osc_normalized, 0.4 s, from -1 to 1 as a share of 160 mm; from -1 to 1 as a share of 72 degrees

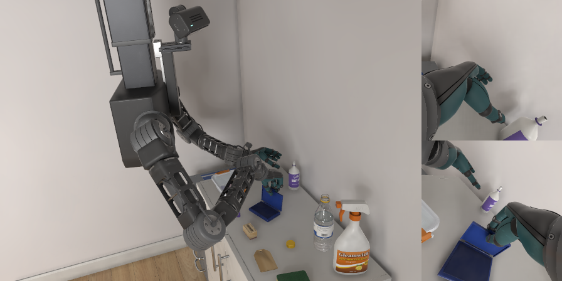R 453 -56 78, 10 6 -99, 82 56 12, 0, tips 15 39 125, 24 52 125, 7 53 125, -10 41 60. L 517 157 93, 86 -23 -45, -26 -97 0, 86, tips 15 3 124, 21 -97 126, 4 -98 125, -12 -98 122. Base. Camera 231 -1313 955, 0 90 -44, 100 -4 -9

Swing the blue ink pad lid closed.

[-0.072, -0.041, 0.008, 0.074, -0.113, 0.006, 1.00, 0.007, -0.002, 0.000, 0.000, 0.000, 0.000, 0.000, 0.000, 0.000, 0.000, 0.006, -0.013, 0.000, 0.000, 0.000, 0.000, 0.000, 0.000, -0.79, 0.000, 0.000, 0.000, 0.000, 0.000, 0.000, 0.000, 0.000, 0.000, 0.000, 0.000, 0.000, 0.000, 0.000, 0.000]
